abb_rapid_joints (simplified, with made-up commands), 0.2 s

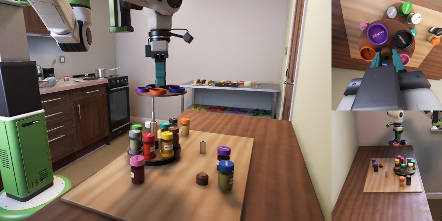R joints 64 109 -93 115 -74 79 27, 714 -35 305, 1 0 -100, -37 93 0, 33. Torso joints 481. Base. Camera 1017 -684 386, -39 89 -24, 92 40 -1
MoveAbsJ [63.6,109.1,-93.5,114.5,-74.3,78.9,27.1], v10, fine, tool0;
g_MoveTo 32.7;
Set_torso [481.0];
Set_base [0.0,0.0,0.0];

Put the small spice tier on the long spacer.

MoveAbsJ [62.9,108.9,-90.3,117.1,-73.2,81.5,40.6], v150, fine, tool0;
g_MoveTo 22.8;
